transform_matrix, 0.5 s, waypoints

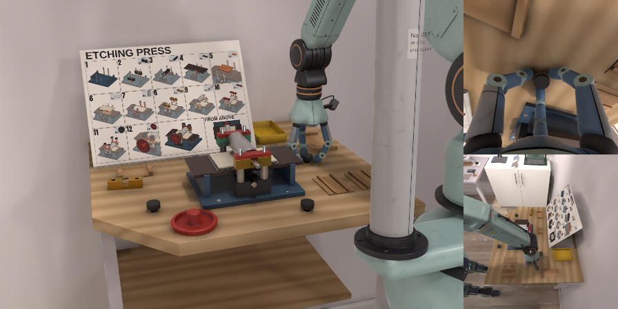R 510 46 16, 0 0 -100, -99 16 0, 31, tips 0 -23 147, 21 12 146, -21 11 146. Base. Camera -558 561 482, 89 -27 -36, -30 -95 -2
matrix: -0.159 -0.987 0.001 0.510 -0.987 0.159 0.003 0.046 -0.003 0.000 -1.000 0.016; gripper: 0.031; thumb: 0.000 -0.023 0.147; index: 0.021 0.012 0.146; middle: -0.021 0.011 0.146
base: 0.000 0.000 0.000

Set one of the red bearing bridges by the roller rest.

matrix: -0.159 -0.987 0.001 0.510 -0.987 0.159 0.003 0.046 -0.003 -0.001 -1.000 0.028; gripper: 0.041; thumb: 0.000 -0.030 0.147; index: 0.026 0.015 0.146; middle: -0.026 0.015 0.146
base: 0.000 0.000 0.001
